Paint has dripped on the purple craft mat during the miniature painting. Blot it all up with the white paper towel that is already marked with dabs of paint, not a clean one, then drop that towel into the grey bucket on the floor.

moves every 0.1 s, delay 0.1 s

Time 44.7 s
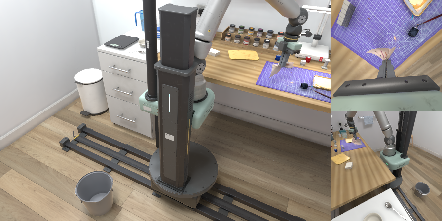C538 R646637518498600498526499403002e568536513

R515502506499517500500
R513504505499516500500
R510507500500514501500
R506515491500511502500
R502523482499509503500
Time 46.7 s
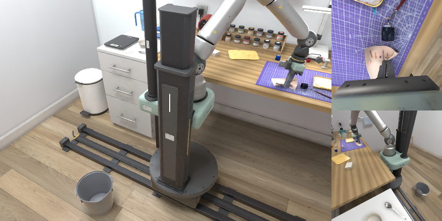C538 R651657503489599496486495401002e584546518

R500500496
R499500497
R499500497
hold
R500500499
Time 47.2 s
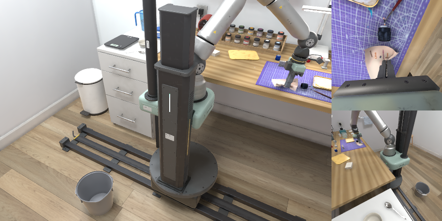C538 R650657501489599496486495401002e584546517

hold
hold
hold
hold
hold
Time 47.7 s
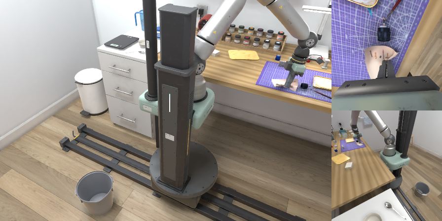C538 R650657501489599496486495401002e584546517

hold
hold
hold
hold
R500499501
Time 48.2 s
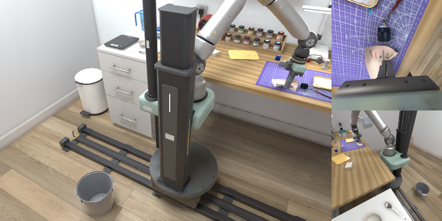C538 R650657501489599496486495401002e584546517

R501494504501497500500
R501487507501492499500
R501481511501489499500
R501477514501487498500
R502476514501486498500
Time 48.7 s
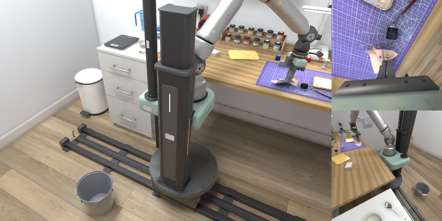C538 R651649506492600496502496400002e579543516

R502476515502486498500
R500478514502486499500
R495480514502486498500
R488483516501485498500
R482485517501484498500
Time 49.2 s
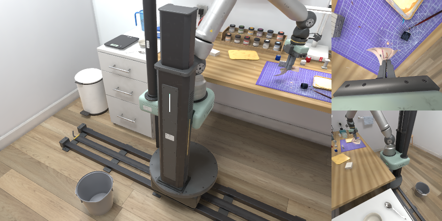C538 R649637514497600498529499404002e570537514

R478488516502484498500
R477490515502485499500
R482493511501489499500
R489496507501493499500
R494498503501496500500
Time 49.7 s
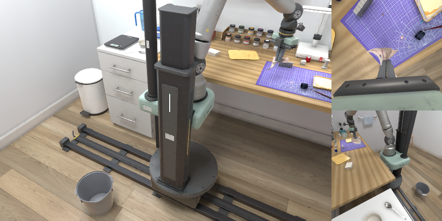C538 R639632521500600500551500414002e559532509

R498499501
hold
hold
hold
R504501500499503501500
